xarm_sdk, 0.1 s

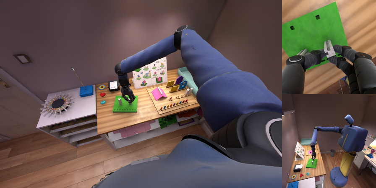R 717 -145 110, -2 -6 -100, -73 -69 6, 9, tips 0 -17 176, 15 19 178, -15 9 175. Base. Head -22 50. Camera 130 -34 909, 59 -24 -77, -37 -93 0
arm.set_servo_cartesian([716.8, -144.9, 109.9, 176.8, -1.8, -46.6])
arm.set_gripper_position(48)
arm.move_thumb(0.0, -16.9, 175.9)
arm.move_index(15.2, 18.9, 178.3)
arm.move_middle(-15.2, 9.2, 175.1)
base.move(0.0, 0.0, 0.0)
head.move(-21.9, 50.0)

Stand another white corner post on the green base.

arm.set_servo_cartesian([716.9, -145.4, 107.5, 176.8, -1.8, -46.4])
arm.set_gripper_position(42)
arm.move_thumb(0.0, -17.9, 175.9)
arm.move_index(15.2, 19.9, 178.3)
arm.move_middle(-15.2, 10.2, 175.1)
